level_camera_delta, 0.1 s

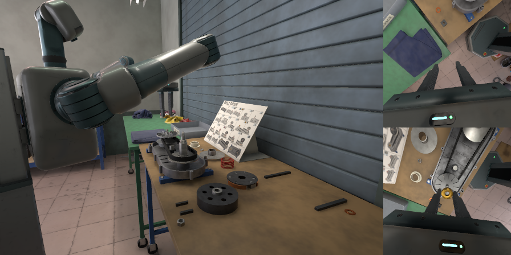R -134 150 1034, 0 100 -1, -78 0 -62, 37. L -388 124 1224, 0 100 0, -17 0 -99, 56. Base. Camera 1188, 0 21 98, 100 1 0

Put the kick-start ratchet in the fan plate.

R500544501501500500490 L500500500 B500500500
